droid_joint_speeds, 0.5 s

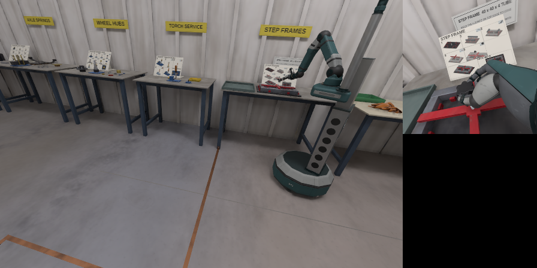R joints 29 34 130 -49 71, 572 -242 989, 83 19 -52, 21 -98 -2, 20, tips 18 22 124, 18 71 125, 6 45 63. Torso joints 675. Base. Camera -210 1831 1313, 61 -63 -48, -70 -71 5

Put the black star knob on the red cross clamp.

[-0.01, 0.06, -0.01, -0.05, -0.01, 0.95, 0.000, 0.000, 0.000, 0.000, 0.000, 0.000, 0.000, 0.000, 0.000, 0.000, 0.000, 0.000, 0.000]
